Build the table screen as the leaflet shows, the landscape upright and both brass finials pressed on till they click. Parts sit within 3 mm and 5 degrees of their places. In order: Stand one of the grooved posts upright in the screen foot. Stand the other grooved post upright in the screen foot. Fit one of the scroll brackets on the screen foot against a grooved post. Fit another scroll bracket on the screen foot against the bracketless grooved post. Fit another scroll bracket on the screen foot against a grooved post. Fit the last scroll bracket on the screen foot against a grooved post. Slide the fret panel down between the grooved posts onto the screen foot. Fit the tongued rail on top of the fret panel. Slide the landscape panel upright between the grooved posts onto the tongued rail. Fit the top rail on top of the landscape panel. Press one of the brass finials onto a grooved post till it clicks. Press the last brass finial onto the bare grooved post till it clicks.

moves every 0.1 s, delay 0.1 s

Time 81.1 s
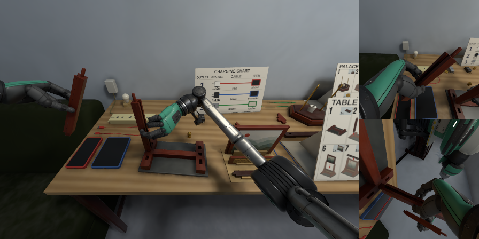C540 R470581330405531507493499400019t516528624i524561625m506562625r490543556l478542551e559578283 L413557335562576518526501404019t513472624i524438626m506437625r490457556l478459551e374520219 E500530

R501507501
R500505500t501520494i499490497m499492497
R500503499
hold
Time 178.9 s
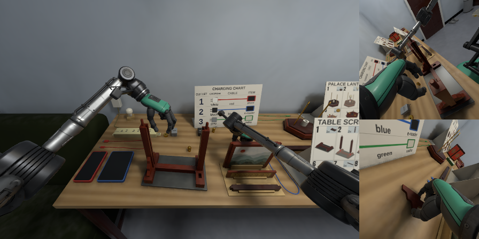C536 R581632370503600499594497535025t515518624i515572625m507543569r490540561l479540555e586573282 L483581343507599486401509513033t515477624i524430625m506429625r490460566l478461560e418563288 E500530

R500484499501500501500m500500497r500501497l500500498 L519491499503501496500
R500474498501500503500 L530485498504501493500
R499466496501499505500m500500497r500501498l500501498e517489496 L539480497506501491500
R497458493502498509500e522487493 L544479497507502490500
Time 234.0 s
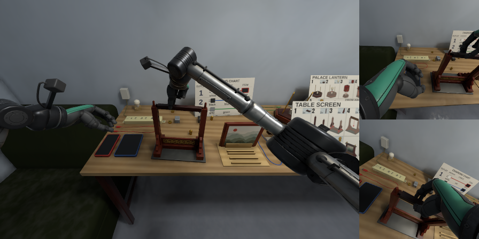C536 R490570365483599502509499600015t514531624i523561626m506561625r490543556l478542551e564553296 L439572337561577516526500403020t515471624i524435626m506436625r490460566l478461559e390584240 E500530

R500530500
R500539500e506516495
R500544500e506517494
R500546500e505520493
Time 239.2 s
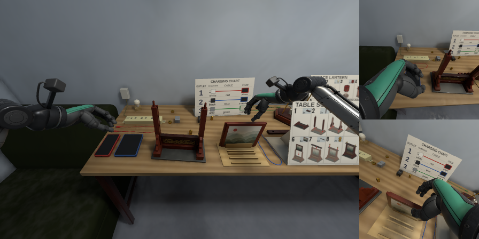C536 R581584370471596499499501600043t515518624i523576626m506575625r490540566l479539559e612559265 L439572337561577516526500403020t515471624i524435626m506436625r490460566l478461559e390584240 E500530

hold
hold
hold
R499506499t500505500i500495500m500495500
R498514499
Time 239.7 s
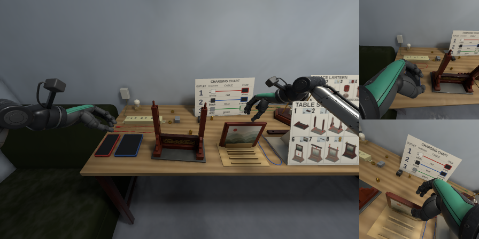C536 R581585370471596499499501600041t515519624i523575626m506574625r490540566l479539559e612560265 L439572337561577516526500403020t515471624i524435626m506436625r490460566l478461559e390584240 E500530

R498521499t500505500i500494500m500495500
R497524500t500504500i500494500m500495500e501505496
R497521500t500504500i500494500m500495500
R498514500t500504500i500494500m500495500
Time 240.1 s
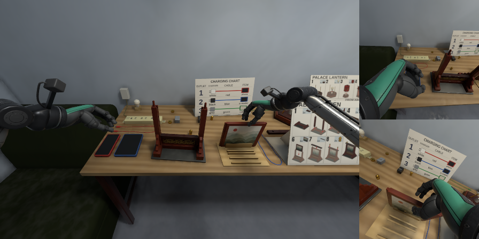C536 R580594369472596499499501600028t515524624i523567626m506567626r490540566l479539559e613562264 L439572337561577516526500403020t515471624i524435626m506436625r490460566l478461559e390584240 E500530

R499508500t500504500i500494500m500495500
R499505500t499504500i500494500m500495500
Rt499505500i500494500m500495500
Rt500505500i500494500m500494500
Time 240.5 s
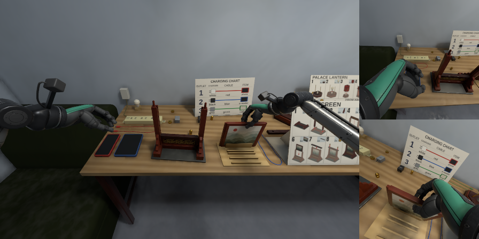C536 R579597370472596499499501600015t515530625i523559626m506560626r490540566l479539559e612563264 L439572337561577516526500403020t515471624i524435626m506436625r490460566l478461559e390584240 E500530

Rt500505500i500494500m500494500
Rt500500499i500499500m500494500
Rt501507498i499496498m500498498
Rt502516495i499493496m500495496r500500497l500500498
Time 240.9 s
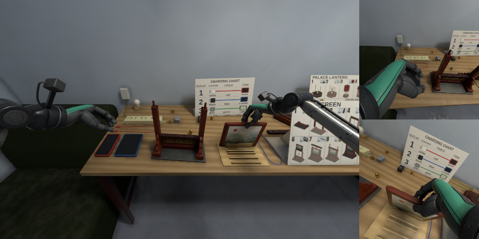C536 R579597370472596499499501600013t515529625i524557626m506557626r490540566l479539559e612563264 L439572337561577516526500403020t515471624i524435626m506436625r490460566l478461559e390584240 E500530

Rt502524492i498489496m499493495
Rt502523492i498489496m499491496r500500497l501500497
Ri498488496m499491496r500500497
Rr500500497l501501498
R500498500r500500497l500500498
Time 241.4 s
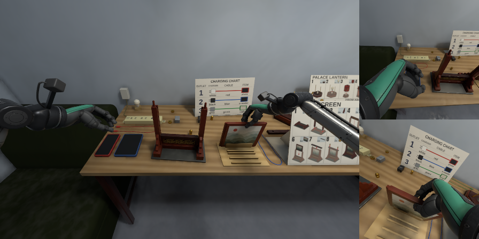C536 R579597369472596499499501600011t515532624i525557626m506558625r490540561l479540555e612563264 L439572337561577516526500403020t515471624i524435626m506436625r490460566l478461559e390584240 E500530

R500491500r500500497l500500498
R500482499
R499469498500500501500r500501497l500501498
R497460494
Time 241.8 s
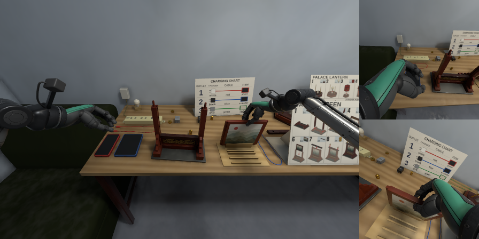C536 R579591369471596499499501600011t515532624i525557626m506557625r490540559l479540553e612561264 L439572337561577516526500403020t515471624i524435626m506436625r490460566l478461559e389584239 E500530

R491453487
R485452480r500501498l500501498
R481452475
R479453472
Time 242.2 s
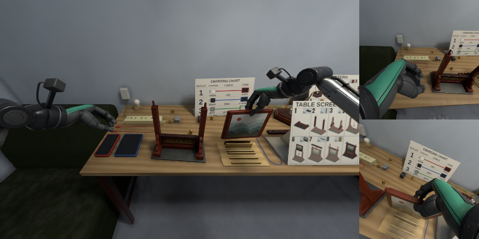C536 R574571362471596499499500600011t514532624i525557626m506558625r490541556l478541551e615556263 L439572337561577516526500403020t515471624i524435626m506436625r490460566l478461559e389584240 E500530

R478454471t504522492m500490495r500502499e505484498
R478454472499501500500
R476455473
R474456475
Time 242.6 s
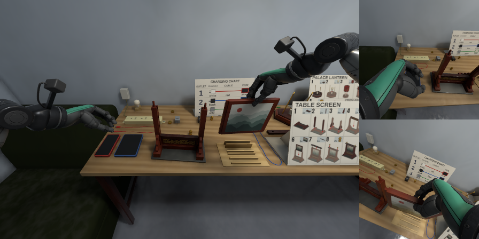C536 R564552351471596500501501600011t514532624i525557626m507558625r490543556l478542551e616550264 L439572337561577516526500403020t515471624i524435626m506436625r490460566l478461559e389584240 E500530

R471456477500501500500
R467457480
R463459483
R459462486499501501500
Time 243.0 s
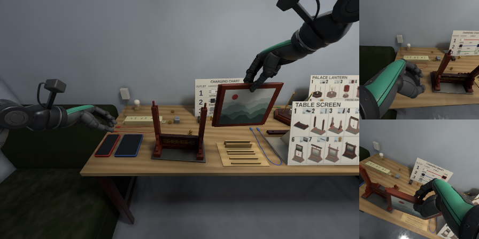C536 R551534342471596500502500600011t514532624i525557626m507558625r490543556l478542551e610544272 L439572337561577516526500403020t515471624i524435626m506436625r490460566l478461559e389584240 E500530

R456466491t505522492i496488495
R453469497500501500500
R451472504500501500500e464474527
R451476511500502501500e466471521
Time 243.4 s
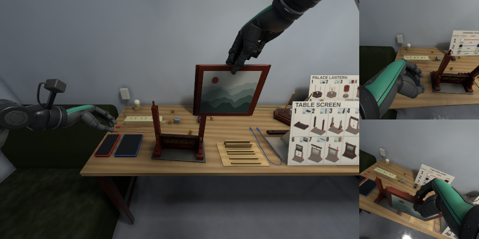C536 R531521341471596500503501600011t515532624i523557626m507557625r490543556l478542551e597535285 L439572337561577516526500403020t515471624i524435626m506436625r490460566l478461559e390584240 E500530

R453481520e465470517
R455486528501501500500e462475515
R459490536501501500500e458480514
R464495540501502501500e458486512
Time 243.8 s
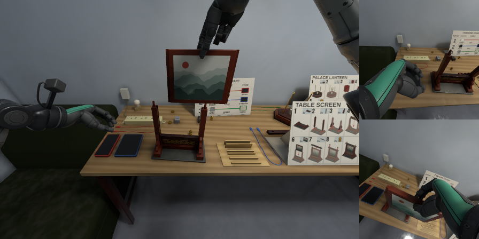C536 R511516352471596500505502600011t515532624i523557626m507557625r490543556l478542551e580523292 L439572337561577516526500403020t515471624i524435626m506436625r490460566l478461559e390584240 E500530

R471501535e466491508
R479505526
R488507516
R495511508
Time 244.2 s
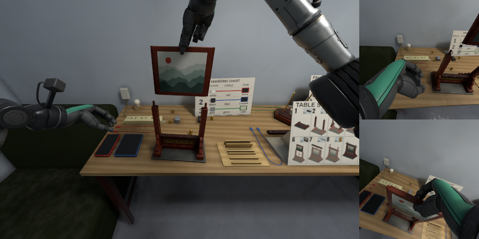C536 R501518364471596500507502600011t515532624i523557626m507557625r490543556l478542551e568521294 L439572337561577516526500403020t515471624i524435626m506436625r490460566l478461559e390584239 E500530

R499510504
R500508502
R500505500
R500504499
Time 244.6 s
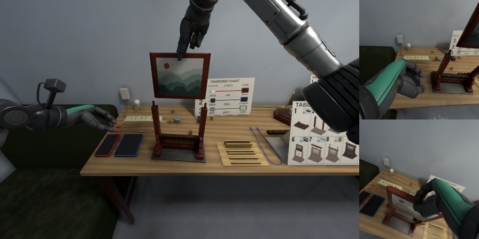C536 R500522365471596501507501600011t515532624i523557626m507557625r490543556l478542551e569523295 L439572337561577516526500403020t515471624i524435626m506436625r490460566l478461559e390584239 E500530

R501502499
R501501499
hold
R500499500
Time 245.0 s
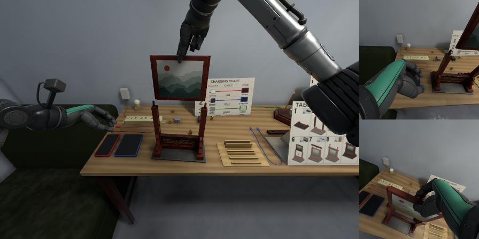C536 R500523365470596501507501600011t515532624i523557626m507557625r490543556l478542551e569524295 L439572337561577516526500403020t515471624i524435626m506436625r490460566l478461559e390584240 E500530

hold
hold
hold
hold
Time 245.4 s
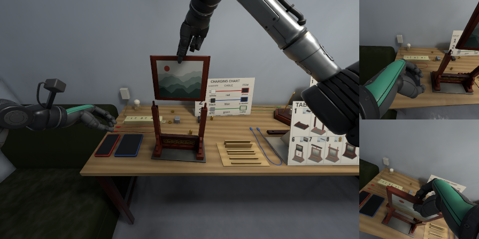C536 R500523365470596501507501600011t515532624i523557626m507557625r490543556l478542551e569524295 L439572337561577516526500403020t515471624i524435626m506436625r490460566l478461559e390584240 E500530

Rt503522492i499488495m499492496
hold
hold
hold
hold
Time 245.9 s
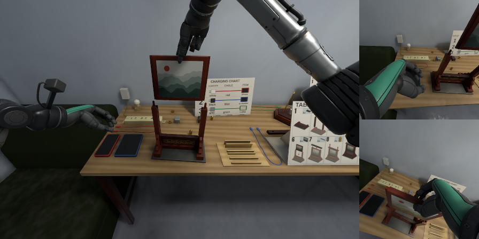C536 R500523365470596501507501600011t515532624i524557625m506558625r490543556l478542551e569524295 L439572337561577516526500403020t515471624i524435626m506436625r490460566l478461559e390584240 E500530

R500498498
hold
hold
hold
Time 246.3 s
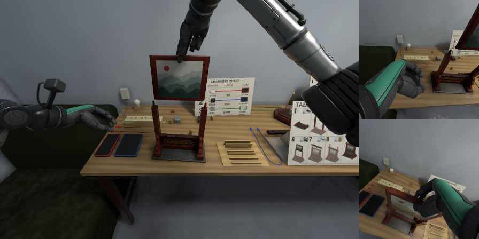C536 R500523365470596501507501600011t515532624i524557625m506558625r490543556l478542551e569524295 L439572337561577516526500403020t515471624i524435626m506436625r490460566l478461559e390584240 E500530

R500499499501502500500
R500500499501504500500
R499501499501504499500
R499502499501503500500
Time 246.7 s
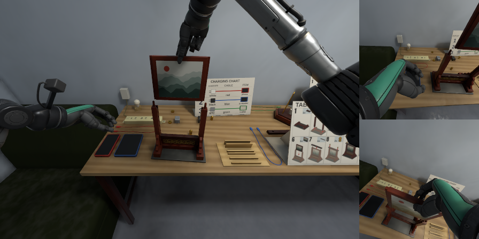C536 R500524365471596504511499599011t515532624i524557625m506558625r490543556l478542551e569525295 L439572337561577516526500403020t515471624i524435626m506436625r490460566l478461559e390584240 E500530

R502504499
R505507499500501502500
R505509499500500504500
R505509499500500504500
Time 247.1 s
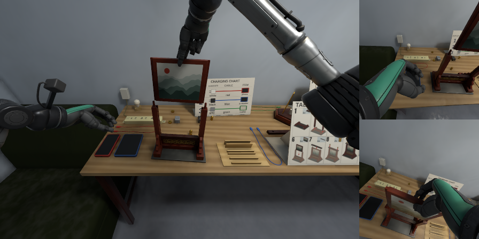C536 R501527365469595505513499599011t515532624i524557625m506558625r490543556l478542551e572528295 L439572337561577516526500403020t515471624i524435626m506436625r490460566l478461559e390584240 E500530

R503507499
R501506499500500501500
R500505499
R500504499
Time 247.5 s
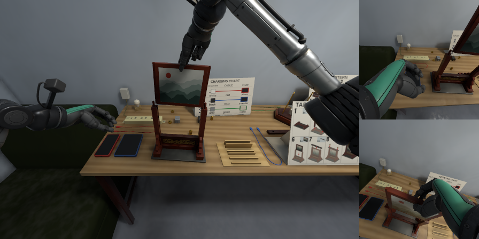C536 R502531365466594505513499599011t515532624i524557625m506558625r490543556l478542551e574531295 L439572337561577516526500403020t515471624i524435626m506436625r490460566l478461559e390584240 E500530

R500502500
R500501500
hold
hold
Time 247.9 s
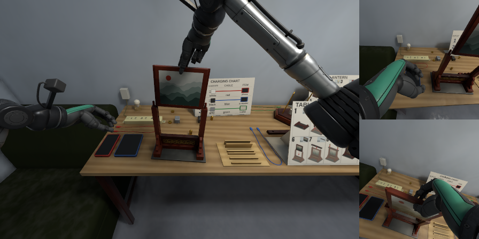C536 R502532365466594505513499599011t515532624i524557625m506558625r490543556l478542551e575532295 L439572337561577516526500403020t515471624i524435626m506436625r490460566l478461559e390584240 E500530

hold
R501498499
hold
hold
hold
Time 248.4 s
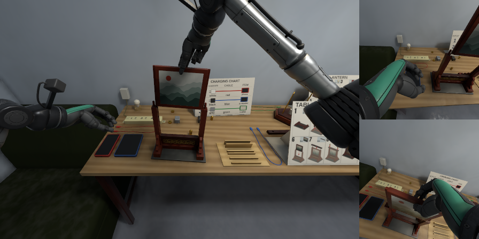C536 R502532365466594505513499599011t515532624i524557625m506558625r490543556l478542551e575532295 L439572337561577516526500403020t515471624i524435626m506436625r490460566l478461559e390584240 E500530

R501501499500500501500
R502503499500500502500
R502504499
R501503499500500500500
R499502499t505522492
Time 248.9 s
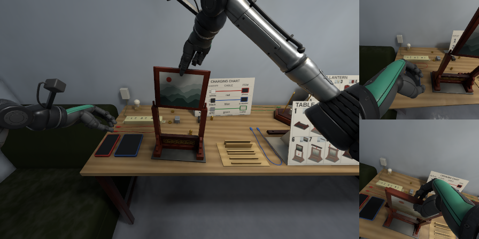C536 R502534365465593505513500599011t515532624i524557625m506558625r490543556l478542551e576534294 L439572337561577516526500403020t515471624i524435626m506436625r490460566l478461559e390584239 E500530

hold
R499499499
hold
hold
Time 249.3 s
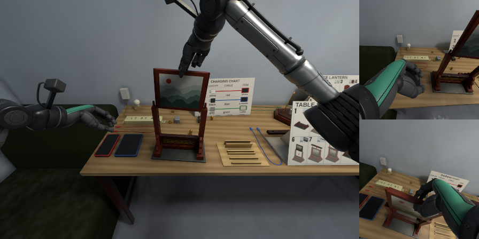C536 R502535365465594505513499599011t515532624i524557625m506558625r490543556l478542551e576534294 L439572337561577516526500403020t515471624i524435626m506436625r490460566l478461559e390584240 E500530

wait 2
R497503500500500497500
R494508500500500494500
R494517500e498502501
R498525500e506509499
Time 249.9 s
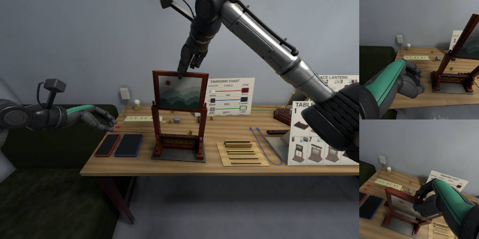C536 R500538365470595505513499599011t515532624i524557625m506558625r490543556l478542551e574534295 L439572337561577516526500403020t515471624i524435626m506436625r490460566l478461559e390584240 E500530

R501533500
R501537500
R500541499499500500500
R500540499
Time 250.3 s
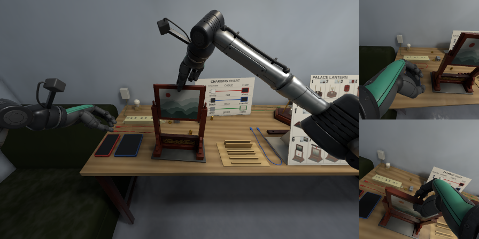C536 R500553365470595505513499599011t515532624i524557625m506558625r490543556l478542551e578542294 L439572337561577516526500403020t515471624i524435626m506436625r490460566l478461559e389584240 E500530

R500537500
R501533500
R501524500
R500515499e504505498
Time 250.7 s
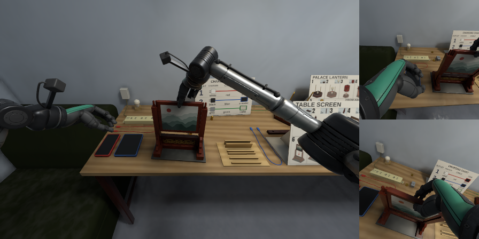C536 R500570365470595504513499599011t515532624i524557625m506558625r490543556l478542551e580550292 L439572337561577516526500403020t515471624i524435626m506436625r490460566l478461559e390584239 E500530

R500508499e503501499
R500503499
R501500499
R501500499
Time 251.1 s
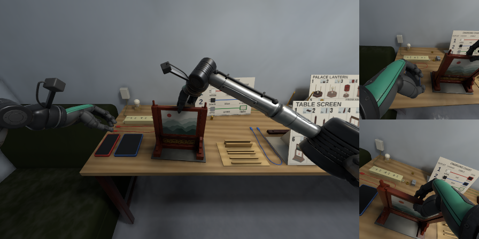C536 R500572365470595505513499599011t515532624i524557625m506558625r490543556l478542551e581550292 L439572337561577516526500403020t515471624i524435626m506436625r490460566l478461559e390584240 E500530

hold
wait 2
Rt502512497i498494498m500496498 Lt500506500i500495500m500495500
Rt499500500i500499500m500499500 L501499499500501500500t500511500i500489500m500489500
R501498500t500499500i500501500m500501500 L501498498
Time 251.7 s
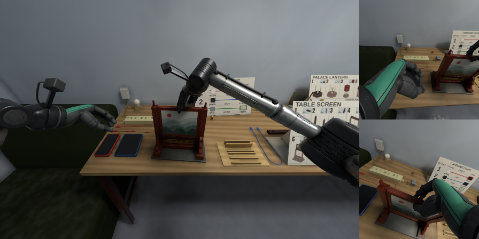C536 R500572365470595505513499599012t515531624i524557626m506558625r490543556l478542551e581550292 L439572337561577516525500403030t515475624i524431626m506431625r490460566l478461559e390584240 E500530

R502496500t500499500i500502500m500502500 L502498498500502501500
R503490499t500499500i500502500m500502500 L504496496501503501500
R506482498t500498500i500503500m500503500 L506494492501506502500
R516472493501501502500t500493500i500509500m500508500r500498504l500499503 L510490486501511503500
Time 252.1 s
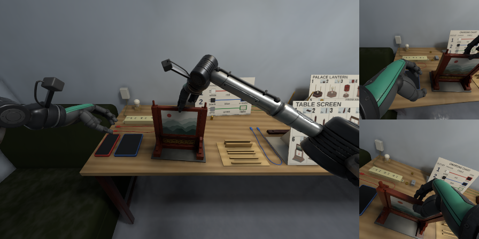C536 R502568365470595505513499599017t515529625i525560626m506561625r490543556l478542551e582549292 L441571335561578513520501402042t515481624i524424626m506425625r490460566l478461559e389583240 E500530

R526466487501501504500t500495500 L514485482502515504500
R535467483501502506500t500498500r500498507l501498506 L516483480503516504500
R540472480501502507500i499502500m500502500l501499503e536496480 L517483479502517504500
R541476479501502508500r500500503l500500502e538497476 L517484480502517504500
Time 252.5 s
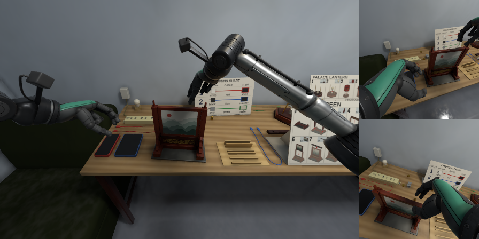C536 R515555359463593508516498599028t515524625i524568626m506568625r490541562l479539556e594547286 L447564326558582502497505400042t515481624i524424626m506425625r490460566l478461559e387581242 E500530

R540476479500502508500r500500502l500500502 L517484480502517505500
R540477479500502508500r500500502 L516484480502517505500
R541476479501502508500 L516483479502517504500
R541476479501502508500r500500502l500500502 L516484479502517504500
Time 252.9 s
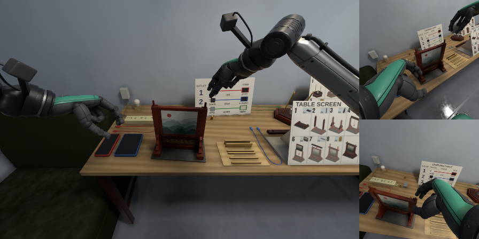C536 R535543349451587512520498598028t515525625i524568626m506568625r490541565l478539558e609546274 L455557316550586490469507405042t515481624i524424626m506425625r490460566l478461559e386576247 E500530

R541475479501502508500 L517484479502517504500
R541476479500502507500 L517484479502517504500
R539477480500502507500 L516484480502517504500
R534480482500502507500 L516484480502517504500
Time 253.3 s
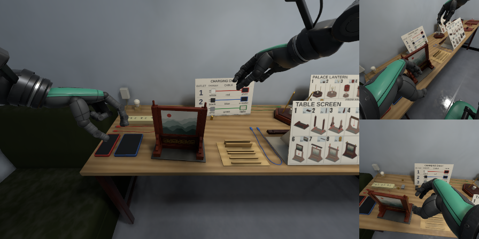C536 R551533341442580515524500597028t515525625i524568626m506568625r490541566l478539559e620544259 L462550307540590482446507416042t515481624i524424626m506425625r490460566l478461559e387572254 E500530

R528483485501501506500e514490470 L516484480502517504500
R521487490501501504500 L515486482502515503500
R514491493 L512489486501512503500
R507496497499500501500 L508493490501509502500
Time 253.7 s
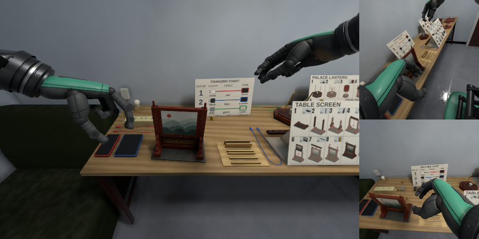C536 R559528337439577516525500597028t515525625i524568626m506568625r490541566l478539559e624541249 L467545300531592477429506430042t515481624i524424626m506425625r490460566l478461559e390568263 E500530

L505494493501506501500
R500500500
hold
hold
